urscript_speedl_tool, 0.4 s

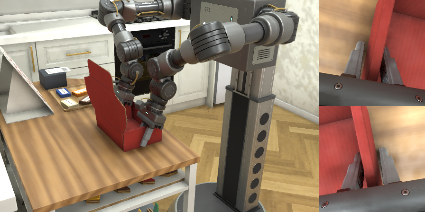R -176 635 1310, -35 91 -23, -54 0 84, 24. L -55 636 1119, -36 91 -21, -53 -1 85, 25. Base. Camera 657, 1 41 91, 100 -1 0

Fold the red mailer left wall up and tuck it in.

speedl(in_tool([0.016, 0.000, -0.029, 0.01, 0.00, 0.00]), a=5) # right
rq_move(198) # right
speedl(in_tool([0.016, 0.001, -0.032, 0.00, 0.00, -0.01]), a=5) # left
rq_move(198) # left
set_base([0.000, 0.000, 0.000])
